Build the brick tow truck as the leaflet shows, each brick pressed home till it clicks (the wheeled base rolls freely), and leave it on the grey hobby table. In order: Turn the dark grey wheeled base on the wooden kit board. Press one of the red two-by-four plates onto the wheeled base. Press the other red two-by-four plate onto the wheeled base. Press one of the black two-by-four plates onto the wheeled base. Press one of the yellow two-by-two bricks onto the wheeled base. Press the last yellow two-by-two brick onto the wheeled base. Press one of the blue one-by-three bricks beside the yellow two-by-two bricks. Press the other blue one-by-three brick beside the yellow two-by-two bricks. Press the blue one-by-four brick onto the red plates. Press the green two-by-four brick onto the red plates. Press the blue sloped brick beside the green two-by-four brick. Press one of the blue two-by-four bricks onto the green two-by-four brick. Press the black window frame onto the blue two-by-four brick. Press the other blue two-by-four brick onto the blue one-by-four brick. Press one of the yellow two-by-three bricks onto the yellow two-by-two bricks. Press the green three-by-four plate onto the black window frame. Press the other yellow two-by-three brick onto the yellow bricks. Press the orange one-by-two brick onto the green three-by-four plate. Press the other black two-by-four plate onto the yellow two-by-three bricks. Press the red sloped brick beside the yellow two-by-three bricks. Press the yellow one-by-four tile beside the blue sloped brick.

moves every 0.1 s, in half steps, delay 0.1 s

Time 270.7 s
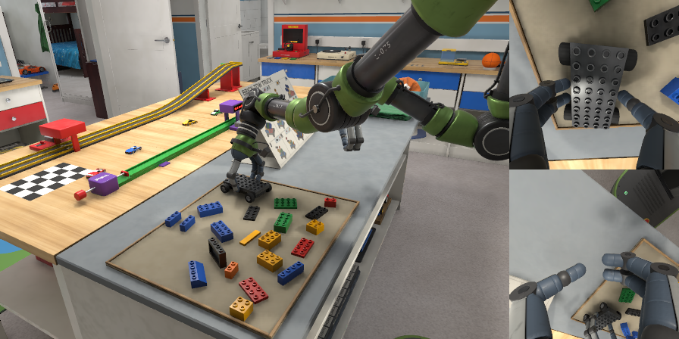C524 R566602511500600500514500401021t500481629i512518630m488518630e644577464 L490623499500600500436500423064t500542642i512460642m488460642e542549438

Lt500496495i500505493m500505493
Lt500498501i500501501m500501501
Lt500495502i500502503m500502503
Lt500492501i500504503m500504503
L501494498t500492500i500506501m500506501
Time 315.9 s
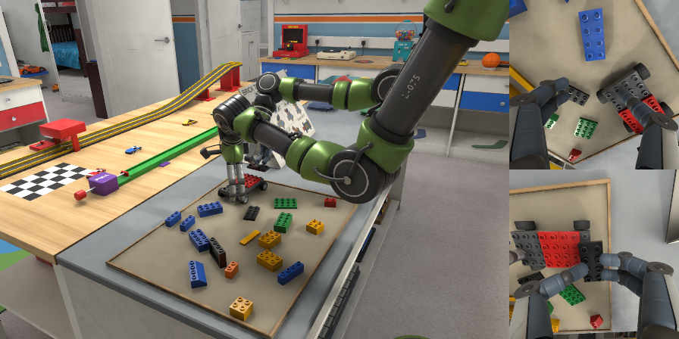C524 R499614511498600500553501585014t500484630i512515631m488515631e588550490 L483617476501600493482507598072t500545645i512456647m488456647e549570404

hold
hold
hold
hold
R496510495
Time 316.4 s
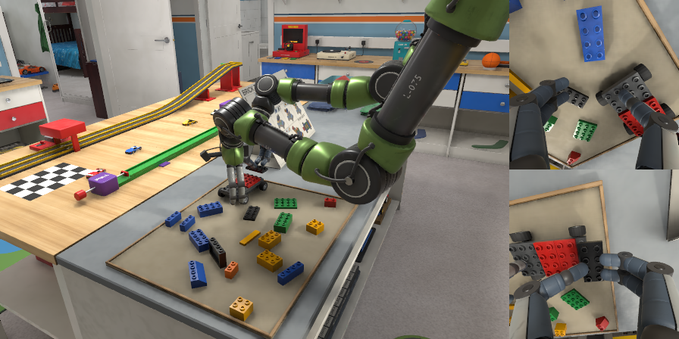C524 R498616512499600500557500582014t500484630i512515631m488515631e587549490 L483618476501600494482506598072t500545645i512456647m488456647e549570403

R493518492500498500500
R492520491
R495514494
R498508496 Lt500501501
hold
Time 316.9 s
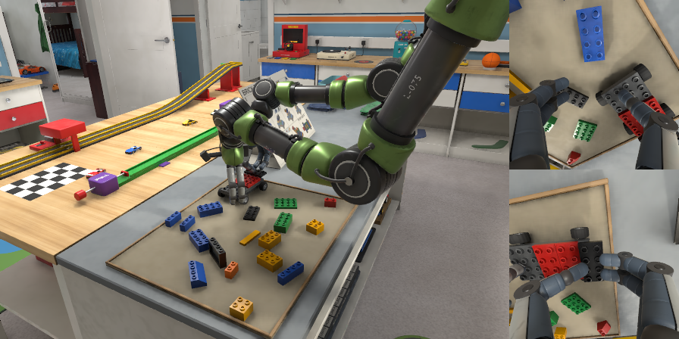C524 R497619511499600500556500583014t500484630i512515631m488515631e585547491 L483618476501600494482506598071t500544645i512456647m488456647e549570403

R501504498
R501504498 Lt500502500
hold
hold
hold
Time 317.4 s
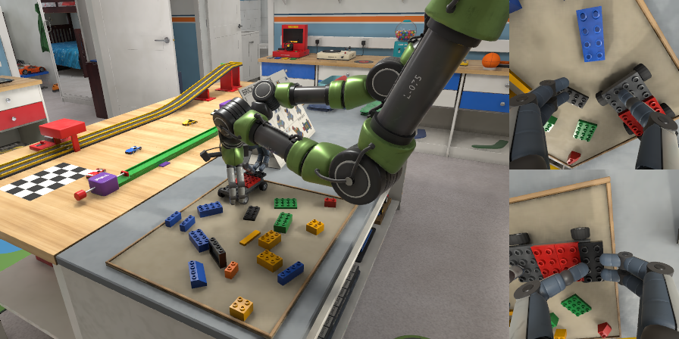C524 R497620511499600500556500583014t500484630i512516631m488516631e585547491 L483618476501600494482506598072t500545645i512456647m488456647e549570403

R503506500
R503510500501500498500
R504516498
R504520498504500498500
R506524499
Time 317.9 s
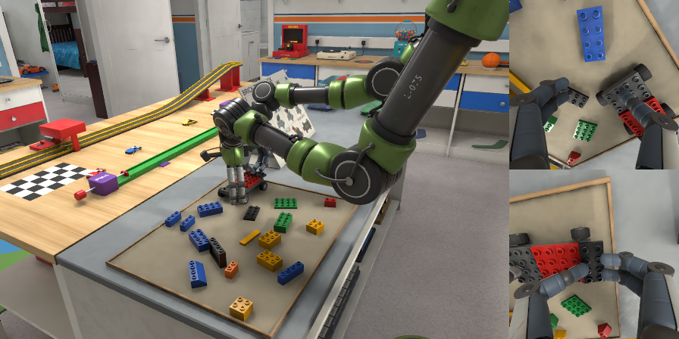C524 R497620511499600500556500583015t500485629i512516631m488516631e584546491 L483618476501600494482506598072t500545645i512456647m488456647e549570403

R507524498t500503499i500494498m500495498
hold
hold
R506516499498500499500
R506508499
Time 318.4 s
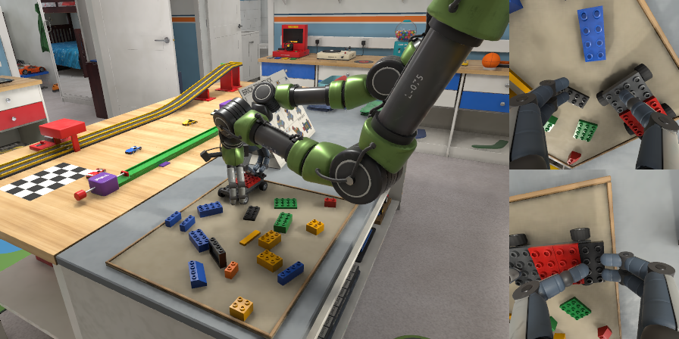C524 R497621511499600502556499583015t500485628i512517631m488517630e584546491 L483618476501600494482506598073t500546645i512456647m488456647e549570404

R504502501497500500500
R503498500
R503498500 Lt500501501
Rt500504499i500496498m500496499
hold
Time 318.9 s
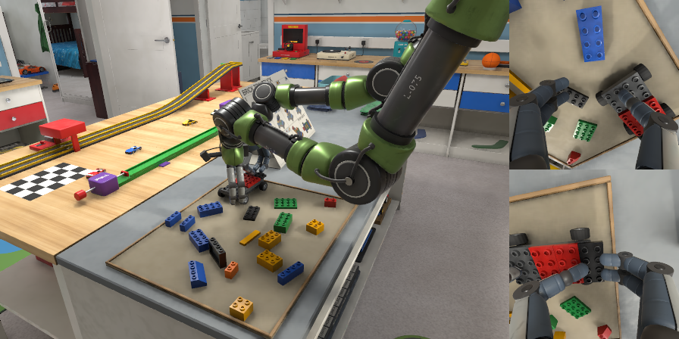C524 R497621511499600500556501583015t500484629i512516631m488516631e585547491 L483618476501600494482506598071t500544645i512456647m488456647e549570403

hold
R503498500t500502499i500498499m500498499 L502492497t500501500i500508489m500508489
R503496500t500500499i500499500m500500499 L502478497i500512484m500512484
R503492500t500498500i500502500m500502500 L502462487i500511486m500511486
R502484497t500497500i500503500m500503500 L501448468t500497500i500499501m500499501
R507468490500492503500t500495500i500506500m500505500 L502448434502496501500t500490496i500499503m500500503
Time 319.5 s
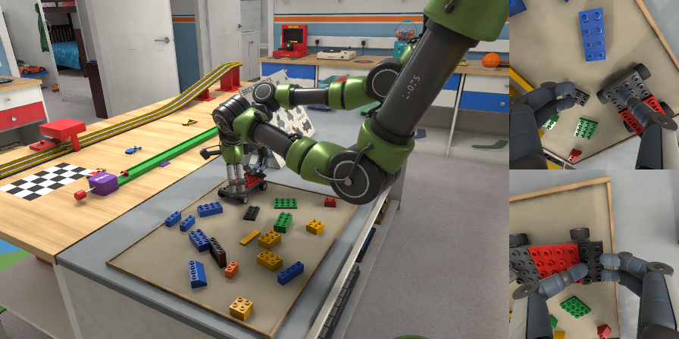C524 R497621511499600500556500583015t500483629i512516631m488516630e585547490 L483616476501600494482507598060t500545646i512468633m488468633e549570403

R514452478501480506500t500489500i500512499m500511500 L499454402502492501500t500498496i500502497m500502497
R527454458506448512500 L499462379504490501500t500492486i500503495m500503495
R539468439509418517500 L499468369504488501500t500492486i500502496m500502496
R543486430517394523500i500502500 L499472366504490501500t500490490i500503499m500503499
R542496431522386527500 L501474370504490501500t500493499i500507498m500507498
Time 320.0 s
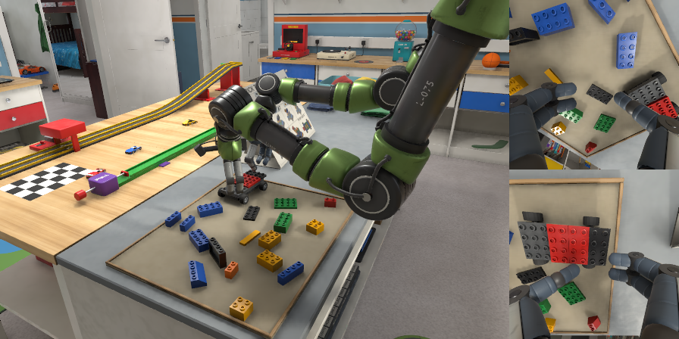C524 R500614506493600502536500593038t500472629i512528630m488527631e590553487 L483607457501600496477504597048t500534634i512469631m488469631e554574394

R541500436530386530500 L499478389503492502500t500500499i500502500m500502500
R539504442535388534500 L501482413502494501500t500500499
R537504445541392536500 L501488446t500500498
R537506448546394535500 Li500499500
R534504448551394532500
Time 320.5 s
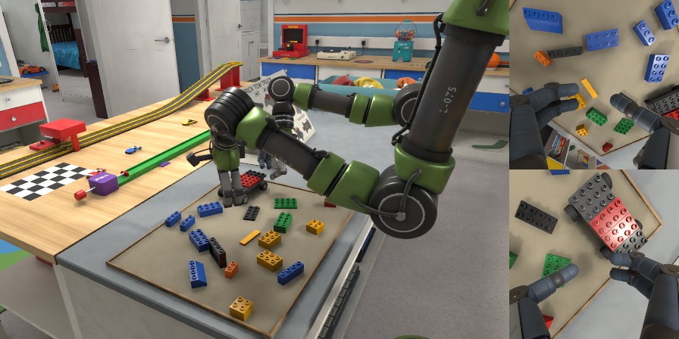C524 R507614493467594508462479590039t500471629i512528631m488528631e601563478 L482603436500600499472501596040t500529630i512472631m488473631e561576386

R534504448555394527500
R533504450558394516500
R532504449561394506500
R530504450562396497500
R530504450563396490500
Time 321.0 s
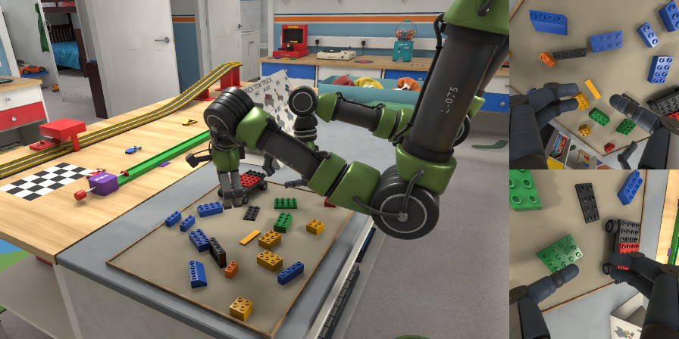C524 R513614483445583509421445528039t500471629i512528631m488528631e614571468 L482603435500600498472502596040t500529629i512472631m488472631e561576386

R529502452559396482500
R528502453556394472500
R526500452549394465500
R526502452544394458500
R526502452540394455500
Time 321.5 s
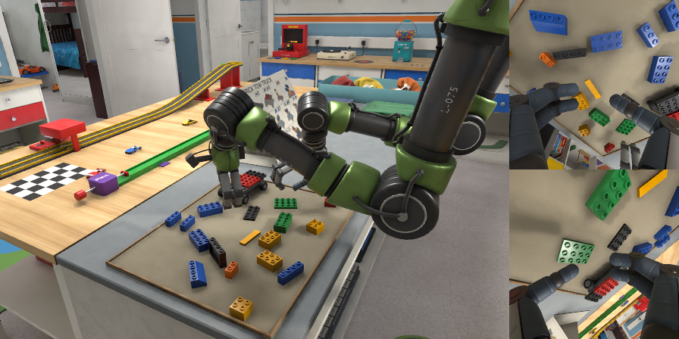C524 R519615473452587504425461447039t500471629i512528631m488528631e618572462 L482603435500600498472502596040t500529629i512472631m488472631e561576386

R526502452534392455500
R528502451530388457500
R529502449525386461500
R531502446519384465500
R535504441516382469500
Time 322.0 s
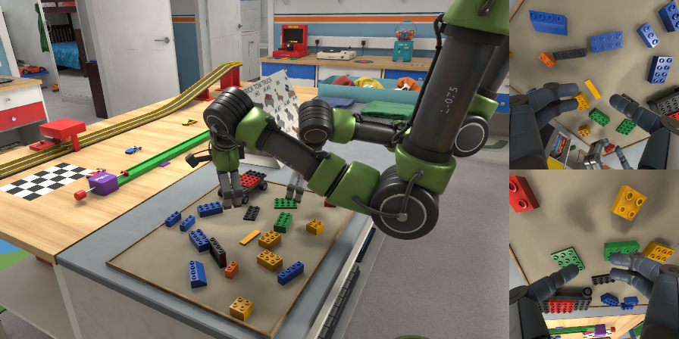C524 R524616463480598499480495402039t500471629i512528631m488528631e617572458 L482603435500600498472502596040t500529629i512472631m488472631e561576386

R538506436511380476500
R542510431509384482500
R537514438505402486500
R532518449503428492500
R521520466501458496500
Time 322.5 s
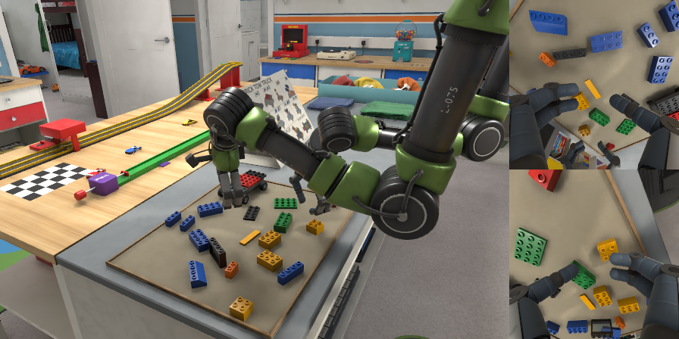C524 R531618450498600500557501418039t500471629i512528631m488528631e625574457 L482603435500600498472502596040t500529629i512472631m488472631e561576386

R513518482
R506512495
hold
hold
R503500500
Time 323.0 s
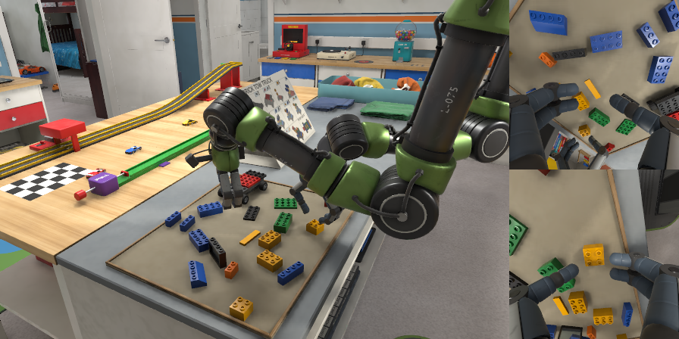C524 R534621446500600500571500430039t500471629i512528631m488528631e629575457 L482603435500600498472502596040t500529629i512472631m488472631e561576386

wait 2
R502516501500498500500
R503530502
R503540502
R503536502
R502526501
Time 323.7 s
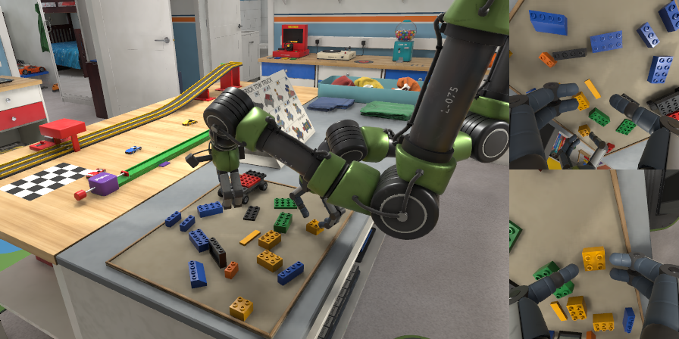C524 R534625446500600500571499430039t500471629i512528631m488528631e629575457 L482603435500600498472502596040t500529629i512472631m488472631e561576386

R502516501
hold
hold
hold
hold
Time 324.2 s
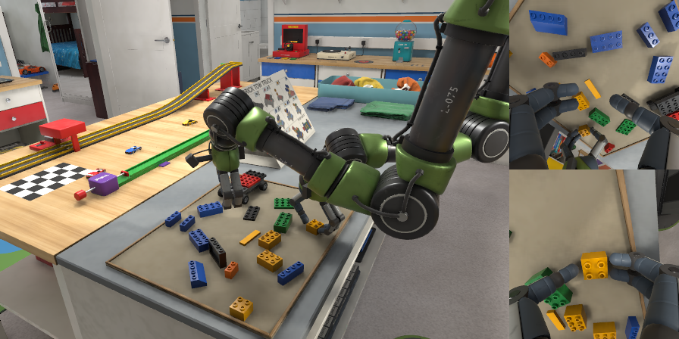C524 R534629446500600500571499430039t500471629i512528631m488528631e630575457 L482603435500600498472502596040t500529629i512472631m488472631e561576386

Rt500505500i500495500m500495500
hold
Rt500505500i500495500m500495500
Rt500505500i500495500m500495500
Rt500500501i500495500m500495500
Rt500501499i500499499m500499499
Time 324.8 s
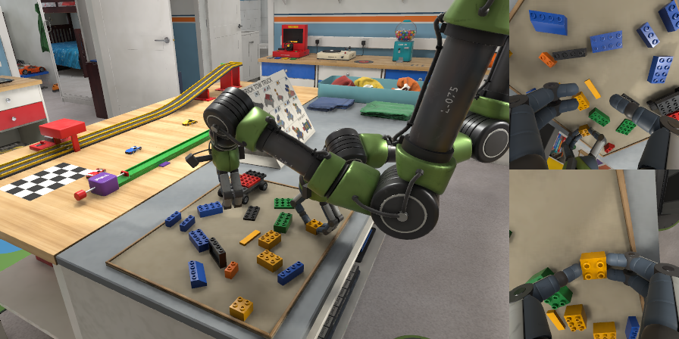C524 R534629446500600500572500430028t500477630i512522631m488522631e630575457 L482603435500600498472502596040t500529629i512472631m488472631e561576386

Rt500503498i500498499m500498499
Rt500505497m500498498
R503496500t500505498i500497499m500497499
R503490500
R500478500m500497499
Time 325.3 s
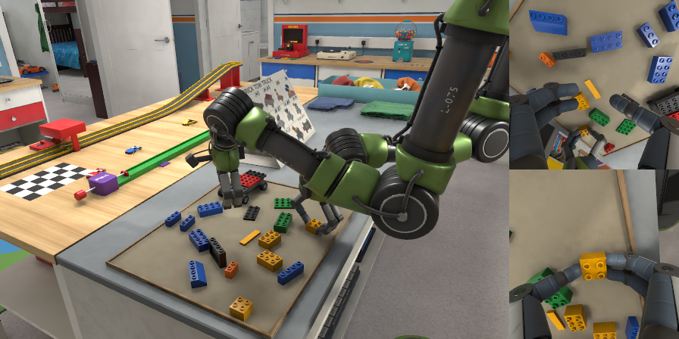C524 R534629446500600500572500430028t500477629i512522631m488522631e630575457 L482603435500600498472502596040t500529629i512472631m488472631e561576386

R498462503
R479450517500498500500
R454448540500496500500
R427456563500494500500
R412466576500492500500
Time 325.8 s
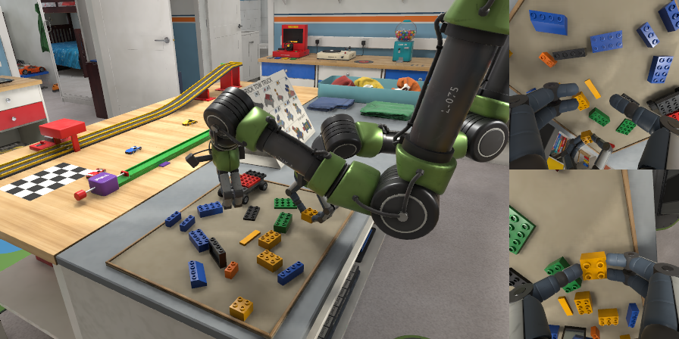C524 R530621450500600500572499431028t500477629i512522631m488522631e627575457 L482603435500600498472502596040t500529629i512472631m488472631e561576386

R404474580502490501500
R403480582502488501500
R403482582500488503500
R404482583500488503500
R404482583500488503500
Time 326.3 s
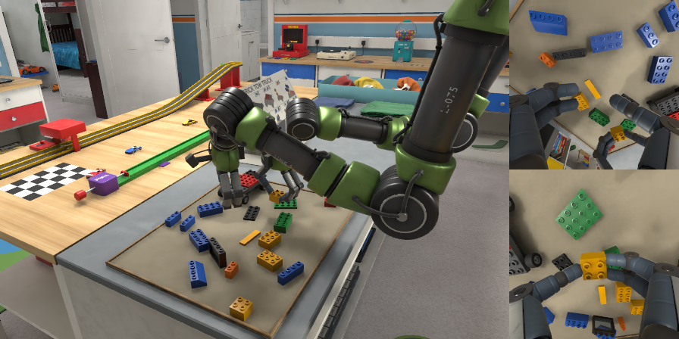C524 R510616466501600500577499437028t500477629i512522631m488522631e611569459 L482603435500600498472502596040t500529629i512472631m488472631e561576386

R404482583500490503500
R401484583500490503500
R401486583500492503500
R413492575502492501500
R434502558
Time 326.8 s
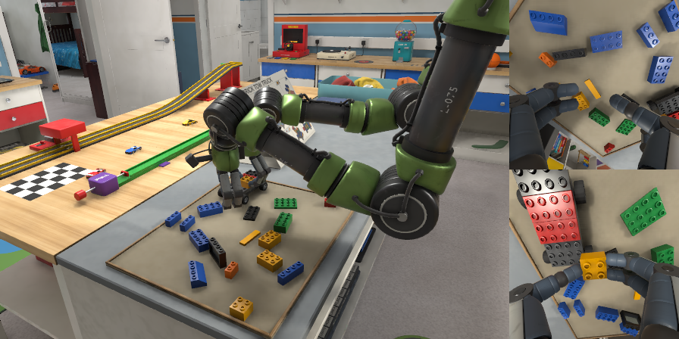C524 R490614483500600500582500442028t500477629i512522631m488522631e592559466 L482603435500600498472502596040t500529629i512472631m488472631e561576386

R459510537
R480512520
R494508508
hold
hold
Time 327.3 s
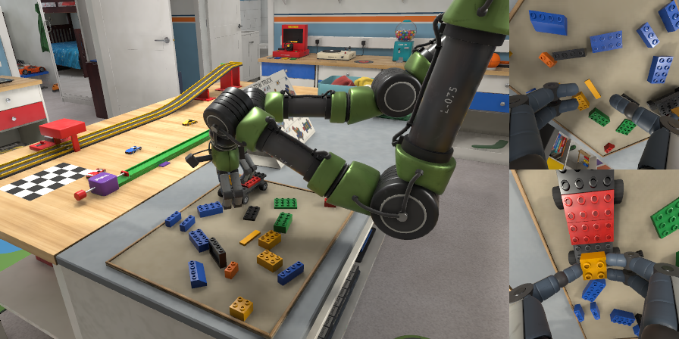C524 R482616489500600500583500444028t500477629i512522631m488522631e582550469 L482603435500600498472502596040t500529629i512472631m488472631e561576386

R503500500
hold
hold
hold
R506508505498500499500
R510518510498500496500
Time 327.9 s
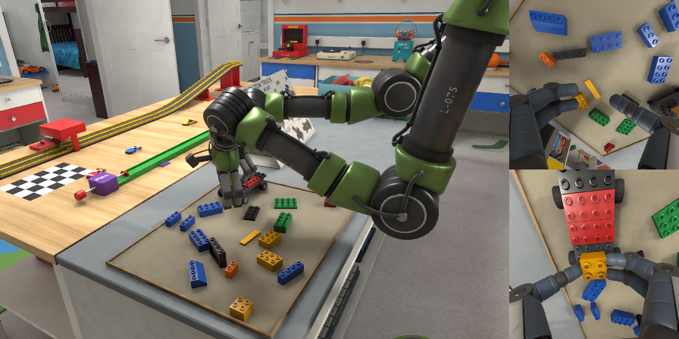C524 R482616489500600500583500444028t500477629i512522631m488522631e582550469 L482603435500600498472502596040t500529629i512472631m488472631e561576386

R512522511
R508516509
hold
R503504502
R503502500
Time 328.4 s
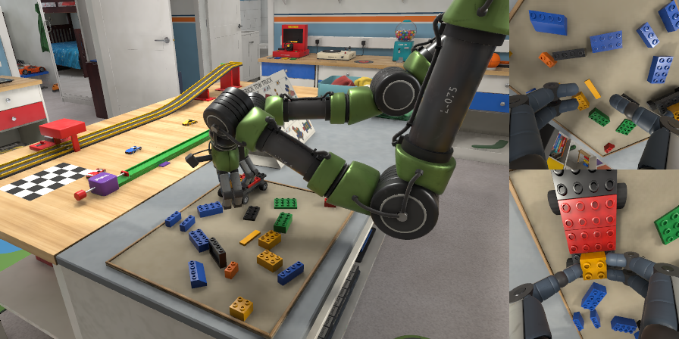C524 R483619491502600500583498444028t500477629i512522631m488522631e582550470 L482603435500600498472502596040t500529629i512472631m488472631e561576386

R503504500
hold
hold
hold
R504504501i500495498m500496498
R504506501t500508497i500493497m500493497
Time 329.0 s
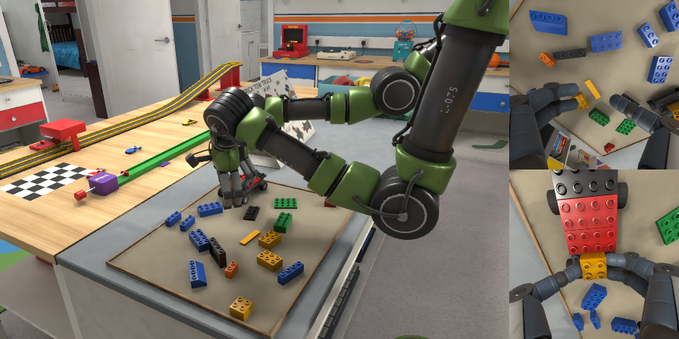C524 R483620491502600500583498444028t500477629i512522631m488522631e582550470 L482603435500600498472502596040t500529629i512472631m488472631e561576386

R504510501t500511495i500491496m500491496
R506514499
R506518499
R508520499
hold
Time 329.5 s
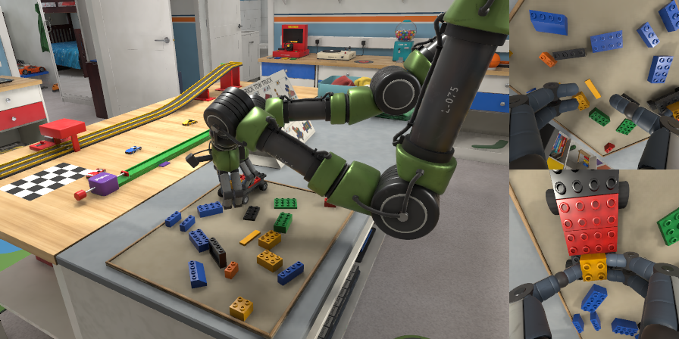C524 R483621491501600500583499444026t500478628i512521629m488521629e581549470 L482603435500600498472502596040t500529629i512472631m488472631e561576386

hold
R507508500
R506504499
R506500499
R504498501
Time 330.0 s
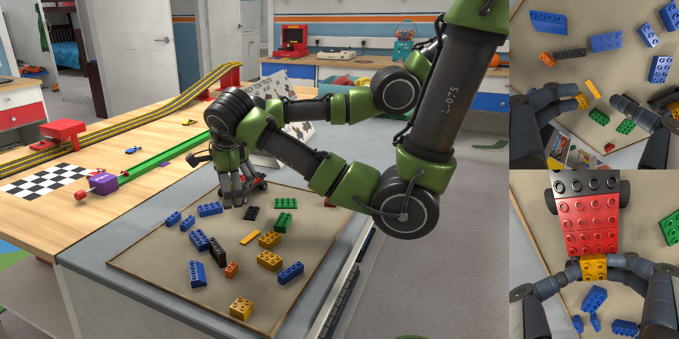C524 R483621491501600500583499444026t500478628i512521629m488521629e581549470 L482603435500600498472502596040t500529629i512472631m488472631e561576386

R504498501
hold
hold
hold
hold
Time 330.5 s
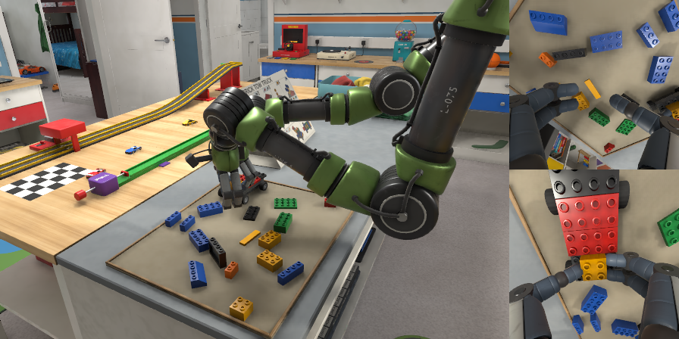C524 R483621491502600500583498444026t500478628i512521630m488521630e582549470 L482603435500600498472502596040t500529629i512472631m488472631e561576386

R504498498t500508497i500493498m500494498 L507506475500494500500
R504496498t500503499i500498499m500498499 L511514446500484500500
R504492498t500499500i500501500m500501500 L516524409502470501500
R503484500t500498500i500502500m500502500 L522530386502460501500
R506466502t500497500i500503500m500503500 L524534370502450501500
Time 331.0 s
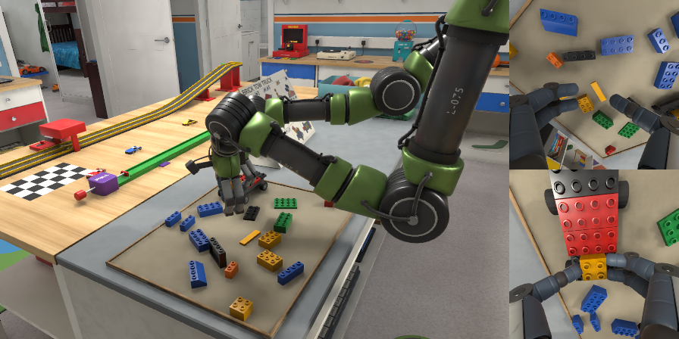C524 R483621491502600500583498444028t500477629i512522630m488522630e582550470 L483605428500600499465501594040t500529629i512472631m488472631e566577383

R514448508500502500500t500496500i500504500m500504500 L526536364500442500500
R539438522500510500500t500488506i500512506m500512506 L526536364500438500500
R565438537500516500500t500481517i500515515m500515515 L526536364499438502500
R588446549500524500500t500485515i500516515m500516515 L526538364499442502500
R602454555500528500500 L525540368499448502500
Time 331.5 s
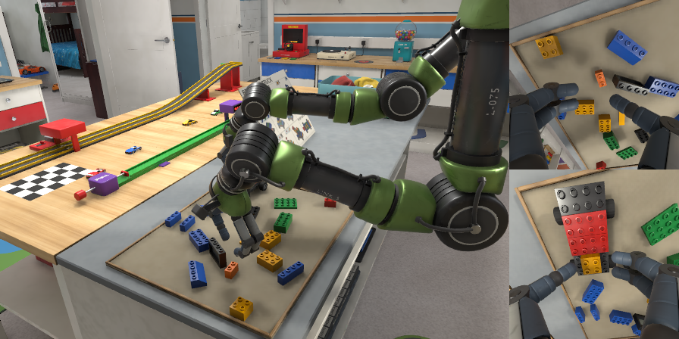C524 R488612493501600500580499440053t500464636i512534637m488534637e587554471 L488612401501600500432500574040t500529629i512472631m488472631e583577379

R606462558502530501500t500497502 L520540392500460500500
R605468557502530501500t500499501 L515538421500474500500
R590474551500524500500 L508530453
R571478539500518500500 L504522478
R545486524 L503514492497498500500
